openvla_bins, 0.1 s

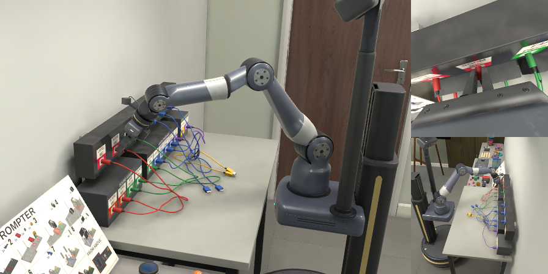R -283 36 1532, -58 71 40, 22 -33 92, 13. Base. Camera 758, 3 -94 -34

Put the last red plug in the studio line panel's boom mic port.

127 128 128 128 128 128 61 128 128 128
